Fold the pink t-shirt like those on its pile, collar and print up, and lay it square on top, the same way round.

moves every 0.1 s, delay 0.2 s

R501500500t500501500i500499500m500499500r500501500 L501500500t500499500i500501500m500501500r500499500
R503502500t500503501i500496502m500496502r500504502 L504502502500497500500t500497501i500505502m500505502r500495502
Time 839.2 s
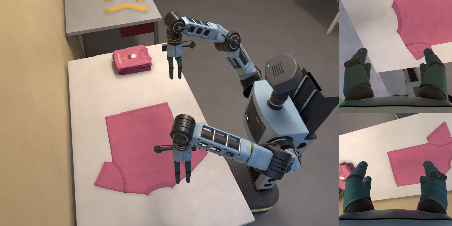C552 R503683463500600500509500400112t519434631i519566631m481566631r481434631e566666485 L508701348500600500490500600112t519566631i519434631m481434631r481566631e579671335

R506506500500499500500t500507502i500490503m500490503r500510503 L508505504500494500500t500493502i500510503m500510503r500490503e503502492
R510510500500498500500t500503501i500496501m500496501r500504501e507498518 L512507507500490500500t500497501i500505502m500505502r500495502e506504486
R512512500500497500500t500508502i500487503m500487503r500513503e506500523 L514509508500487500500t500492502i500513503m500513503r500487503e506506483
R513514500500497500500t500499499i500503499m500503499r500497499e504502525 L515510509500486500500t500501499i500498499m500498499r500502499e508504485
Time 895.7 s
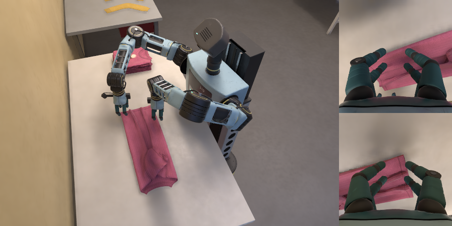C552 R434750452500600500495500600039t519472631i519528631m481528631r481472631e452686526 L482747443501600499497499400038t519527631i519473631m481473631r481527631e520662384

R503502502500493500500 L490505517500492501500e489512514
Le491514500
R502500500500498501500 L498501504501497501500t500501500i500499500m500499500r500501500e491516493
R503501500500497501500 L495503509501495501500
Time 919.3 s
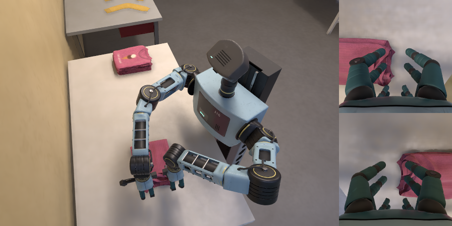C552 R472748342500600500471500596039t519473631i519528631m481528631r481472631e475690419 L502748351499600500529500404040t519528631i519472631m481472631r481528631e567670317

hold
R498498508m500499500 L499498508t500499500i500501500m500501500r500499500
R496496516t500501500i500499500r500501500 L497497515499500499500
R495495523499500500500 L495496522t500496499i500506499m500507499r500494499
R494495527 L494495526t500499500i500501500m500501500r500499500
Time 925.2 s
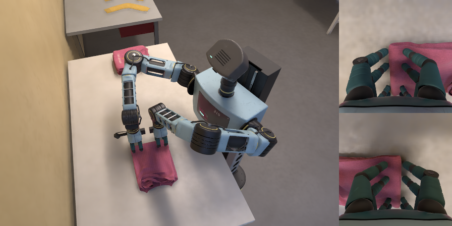C552 R456759400502600493476507597029t519477631i519523631m481522631r481478631e454691479 L486760408502600493525493403028t519522631i519478631m481478631r481522630e529674358

hold
R501501500 L501502499r500502501
R501501499t500500501r500499501
R501502499
Rt500502500i500496499m500495499r500504499 Lt500497499i500504499m500504499r500497499
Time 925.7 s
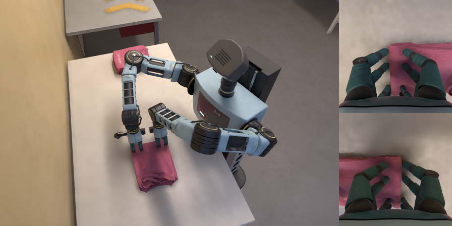C552 R456760400502600493476508597029t519478631i519523631m481522631r481478631e454691479 L486760408502600493525492403029t518523631i519478631m481478631r481522631e529674358

Rt500508498i500487497m500486496r500513496 Lt501493498i500510497m500510497r500491497
Rt500513495i500480493m500479492r500520492 L501502500t501490497i500516495m500515495r500485495
Rt500510497i500485495m500485495r500516495 L501502500t500491498m500513496
R501502501t500505499i500494498m500494498r500507498 Lt500495499i500507498m500507498r500492498
Rt500500501i500500501m500500501r500502501 Lt500498501i500501501m500501501r500498501
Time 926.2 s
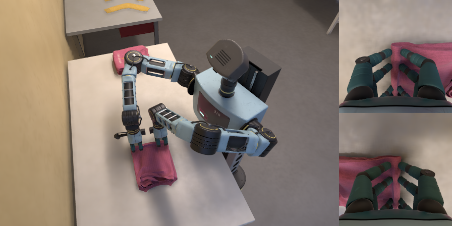C552 R456760400502600493476508597013t519484629i519513628m481512628r481487628e454691479 L486760407502600493525492403015t519517629i519486629m481486629r481516629e529674358

Rt500499502i500502502m500501502r500500501 L501502500t500500501i500498502m500499502r500500502
Rt500499502i500502502m500502502r500500501 Li500498502m500498502r500501502
Rt500499501i500502501m500501501r500499501 L501502500500501500500i500498501
Lt500501501i500498501r500501501
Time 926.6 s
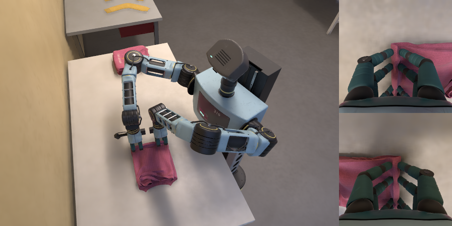C552 R456760400502600493476508597010t519486629i519512629m481512629r481488629e454691479 L486760408502600493525493403009t519514630i519489629m481488629r481512629e529674358

Rt500498501m500500501 Lm500499501r500502501
Rt500497501i500502501m500502501r500497501 Lt500502501i500497501m500497501r500504501
Rt500495501i500504501m500504500r500495501 Lt500504501i500495501m500495501r500506502
Ri500505501m500504500r500494501 Lt500504501i500495501
Rt500495501m500504500r500494501 Lt500504501r500506502
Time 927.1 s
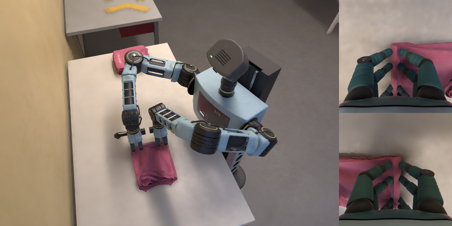C552 R456760400502600493476508597012t519486630i519514630m481515631r481487630e454691479 L486760408502600492524492403012t519515630i519486630m481486631r481513629e529674358

R501502499t500496502r500494502 Lt500504501r500506502
Rt500500501i500496499m500496499r500501500 Lt500501501i500501500m500501500r500503502
Rt500505499i500490497m500489497r500508498 Lt500499500i500504499m500504499r500499500
Rt500508497i500484494m500483494r500514495 Lt500495499i500509497m500509497r500493498
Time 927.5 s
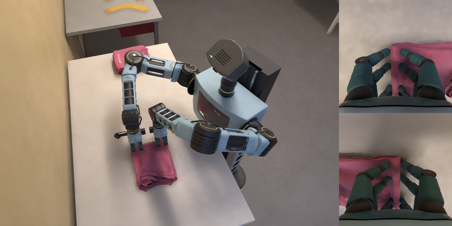C552 R456760400502600492476508597020t519483630i519519631m481519631r481483630e454691479 L486760408502600493524492403020t518518630i519482631m481482631r481516630e529674358

Rt500508497i500486495r500513495 Lt500494498i500511496m500511496r500491497
Rt500508497i500488495m500488495r500513495 Lt500491497i500514494m500514494r500487495
Rt500506498i500491497m500491497 Lt500492497i500512495m500512495r500488495
Rt500510497i500486494m500485493r500518492 Lt500488495i500517492m500518491r500482491
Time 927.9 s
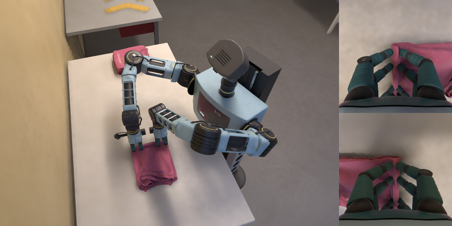C552 R456760400502600493476508597003t518488629i519508628m481509628r481489629e454691479 L486760407502600492524492403008t518513629i519489629m481489629r481511629e529674358

hold
Rt500516492i500479487m500476486r500526485 Lt500483491i500525485m500526484r500473484
R501503500 L501502500t500482491i500527484m500528483r500472483
Rt500519490i500474483m500472482r500530481 Lt500481490i500528481m500530481r500470481
R501502500t500520489i500473482m500471481r500531480 L501503500t500480490i500529481
Rr500532479 Lm500530480
L501502500
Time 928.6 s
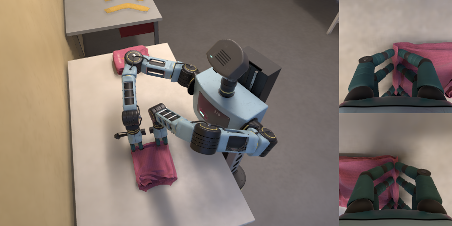C552 R456760400502600492476508597000t518490629i519505627m481507628r481490629e454691479 L486761408502600493524492403003t518511628i519492628m481491629r481509628e529674358

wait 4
L501503500
hold
L502502500
hold
hold
hold
R501500500 L501500500
R501497500 L501497499501500500500
R501494500501500500500 L501494499
R501491499 L502491498501500501500
R501490498 L502489498501500501500
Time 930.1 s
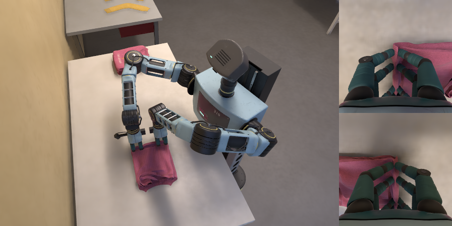C552 R456760400502600493476508597000t518490629i519505627m481507628r481490629e454691479 L486760408502600493524493403003t518511629i519491628m481491629r481509628e529674358

R502489498501500501500 L502489498
R502488498 L502488498501500500500
R501486497502500501500 L502487498
R501485497 L502486497501500500500
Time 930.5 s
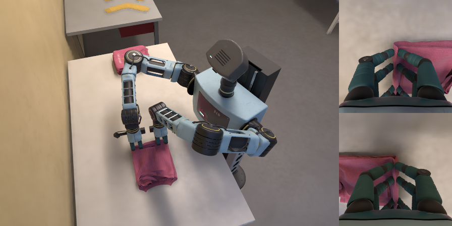C552 R457756400502600494476506597000t518490629i519505627m481507628r481491629e454690479 L486756407502600494524494403003t518510629i519491628m481491629r481509628e531672356

R502485497 L502485497501500501500
R502485497501500500500 L502484496
R502484497 L502483496501500500500m500531480
R502482496501500500500 L502483496501500500500
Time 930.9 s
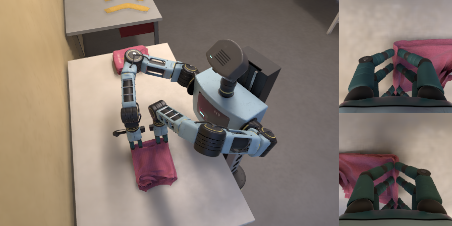C552 R457751399501600495476505597000t518490629i519505627m481507628r481491629e454688477 L486751406501600495524495403003t518510629i519491628m481491629r481509628e532670354

R502482496 L502482496
R502481495501500500500 L502481496501500500500t500480489r500470480
R502481495 L503480496
R502479495501500501500 L503480495501499500500
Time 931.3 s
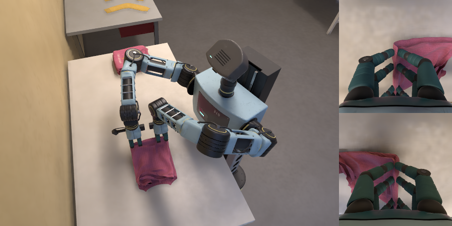C552 R457745397501600496476504597000t518490629i519505627m481507628r481491629e454686476 L487745405501600496524496403003t518510628i519491628m481491629r481509628e534668352

R503479495 L503480495
R503479495 L502479495501500501500
R503478494501501500500e503489492 L502478494
R503478494e504488491 L503478494
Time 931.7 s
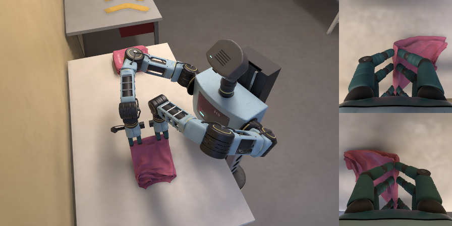C552 R457738396501600497476503597000t518490629i519505627m481507628r481491629e455683474 L487738403501600497525497403003t518510628i519491628m481491629r481509628e537665350

R502478494501500500500 L503477493501500500500i500530480
R503477494 L503477494
R503477493501500500500 L503477494
R503477493 L503477494
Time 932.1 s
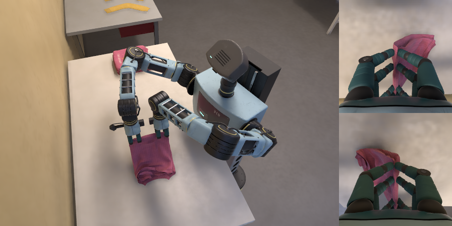C552 R458731394501600498476502597000t518490629i519505627m481507628r481491629e456679471 L488730401500600499524499403003t518510628i519491628m481491629r481509628e540663348

R503477493501500501500 L503477493
R503477493 L503478493501500500500
R503478493 L503478493
R503478493 L503479493
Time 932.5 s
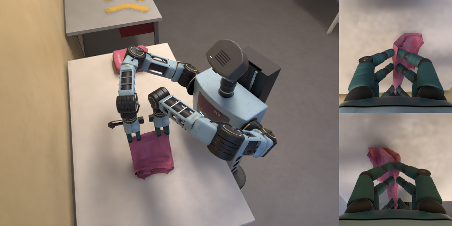C552 R458723391501600499476501597000t518490629i519505627m481507628r481491629e458676468 L488722399500600499524499403003t518510628i519491628m481491629r481509628e543661346

R503479494 L503479493
R503480494 L503480494
R503480494 L503481494
R503481494 L503482494
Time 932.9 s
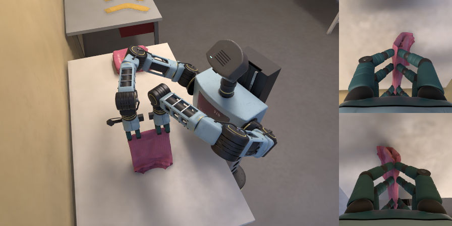C552 R459715389500600499476501597000t518490629i519505627m481507628r481491629e459673465 L489715396500600500524500403003t518510628i519491628m481491629r481509628e545659345

R503482494501500500500 L503482494500500501500
R503484495 L503483495
R503485495 L503485495
R503490497 L502490497
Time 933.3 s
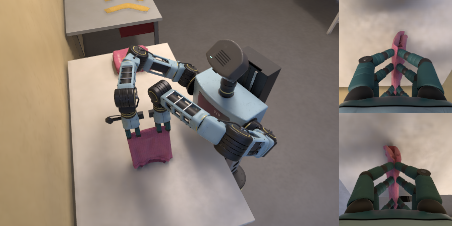C552 R459709387500600500476500597000t518490629i519505627m481507628r481491629e461671462 L489709395500600500524500403003t518510628i519491628m481491629r481509628e547657344

R502494498
R501498500
hold
hold
